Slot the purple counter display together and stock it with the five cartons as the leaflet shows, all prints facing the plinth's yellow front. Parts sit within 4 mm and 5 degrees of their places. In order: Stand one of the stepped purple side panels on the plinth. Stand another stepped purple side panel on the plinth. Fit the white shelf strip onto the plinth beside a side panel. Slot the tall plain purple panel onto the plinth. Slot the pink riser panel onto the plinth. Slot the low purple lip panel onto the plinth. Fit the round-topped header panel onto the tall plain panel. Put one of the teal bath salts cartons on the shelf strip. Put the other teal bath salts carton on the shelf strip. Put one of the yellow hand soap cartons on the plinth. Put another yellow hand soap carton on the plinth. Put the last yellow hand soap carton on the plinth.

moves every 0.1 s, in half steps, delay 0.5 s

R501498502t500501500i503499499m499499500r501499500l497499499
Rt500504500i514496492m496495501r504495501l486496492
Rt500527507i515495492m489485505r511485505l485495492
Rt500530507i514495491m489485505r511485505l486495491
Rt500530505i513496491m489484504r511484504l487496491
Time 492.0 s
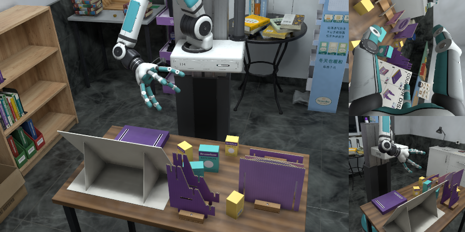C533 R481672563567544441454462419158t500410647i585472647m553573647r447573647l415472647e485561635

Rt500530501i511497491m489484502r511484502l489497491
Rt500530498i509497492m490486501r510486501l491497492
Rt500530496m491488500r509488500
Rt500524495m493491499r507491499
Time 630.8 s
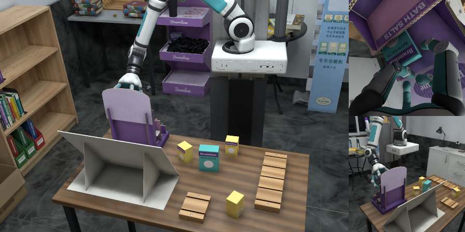C533 R432707597477567429479425437031t500517625i555482647m516522608r484521608l446482647e500578645

R612474466517498471500
R609484453520496469500
R598492449523494470500
R590496447524494471500
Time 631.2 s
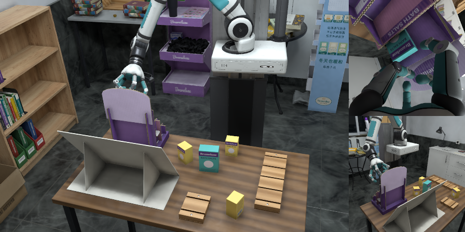C533 R439697607478568430477427436031t500517625i555482647m516522608r484521608l446482647e512568649

R583500444523492474500
R579502442526490477500
R575506440528490481500
R570508436529490485500
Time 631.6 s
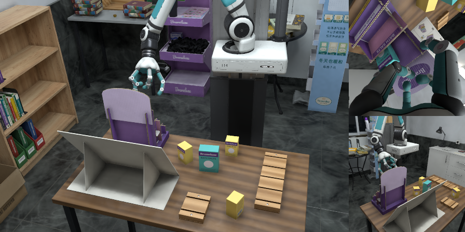C533 R459692601492578437465439429031t500517625i555482647m516522608r484521608l446482647e524561645

R566514430530490491500
R562518425530490494500
R562522421530490498500
R563526419530490501500
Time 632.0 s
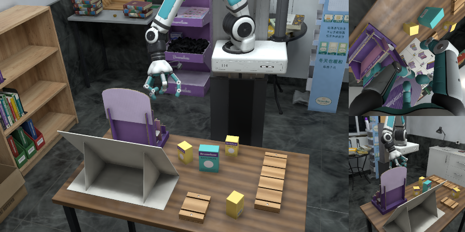C533 R480693588512589455460463416031t500517625i555482647m516522608r484521608l446482647e533558637

R564530417529490507500
R563536415528490509500
R566542410528490512500
R567552407529488514500
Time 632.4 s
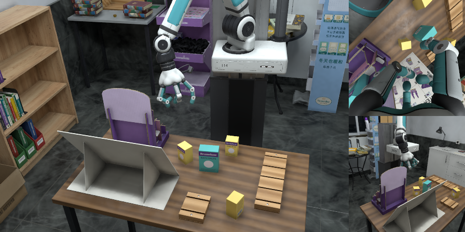C533 R494697574520595478465486407031t500517625i555482647m516522608r484521608l446482647e535560626

R560568419525486514500
R549582441518488512500
R529574475509494506500
R510556500
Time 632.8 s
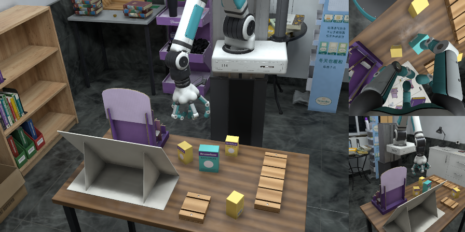C533 R507704556515599501473506404031t500517625i555482647m516522608r484521608l446482647e536567608

R501528509
R499508506
hold
hold
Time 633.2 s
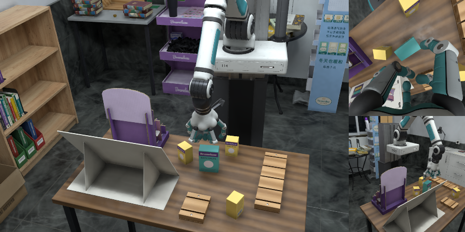C533 R518717541505598519480519404031t500517625i555482647m516522608r484521608l446482647e539578591

hold
hold
R496498505
hold
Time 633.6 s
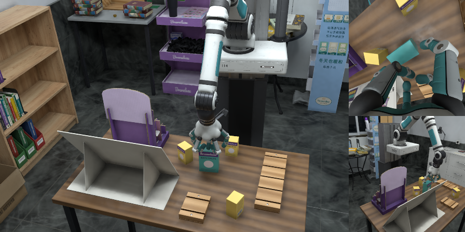C533 R520725541504598520480520404031t500517625i555482647m516522608r484521608l446482647e539582587

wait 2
R498508504501498502500
R497516507
R499518506
R499516506
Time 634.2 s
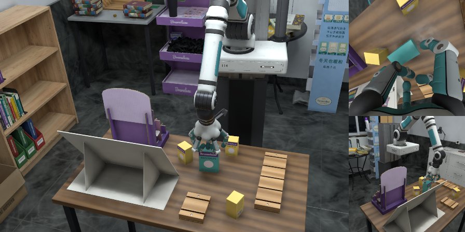C533 R519725542505598519480520404031t500517625i555482647m516522608r484521608l446482647e538582587

R499516506
R500516507
R501510504
hold
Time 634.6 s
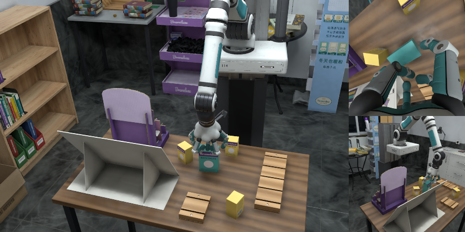C533 R519728542504598520481521404031t500517625i555482647m516522608r484521608l446482647e538584585

hold
hold
Ri487504500l512504501
Ri493502503l507502503
